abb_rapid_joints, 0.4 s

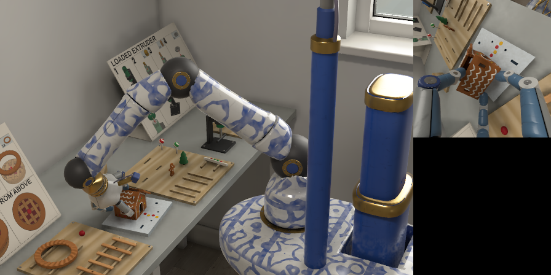R joints -21 46 21 92 -50 79 -34, 497 131 65, 8 -66 -75, -11 74 -66, 56, tips 0 -42 147, 27 19 145, -27 19 146. Torso joints 440. Base. Camera -475 1357 1085, 44 -76 -48, -88 -48 -4
MoveAbsJ [-20.7,45.8,21.1,91.8,-50.2,79.4,-33.6], vmax, fine, tool0;
g_MoveTo 56.3;
Set_thumb [0.0,-41.7,146.6];
Set_index [27.1,19.4,145.3];
Set_middle [-27.0,19.5,145.5];
Set_torso [439.9];
Set_base [0.0,0.0,0.0];

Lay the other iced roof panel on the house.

MoveAbsJ [-20.7,45.9,21.0,92.1,-50.4,78.8,-33.2], vmax, fine, tool0;
g_MoveTo 41.3;
Set_thumb [0.0,-30.1,144.5];
Set_index [24.0,12.5,143.4];
Set_middle [-22.6,12.8,144.0];
Set_base [0.2,-0.1,0.0];
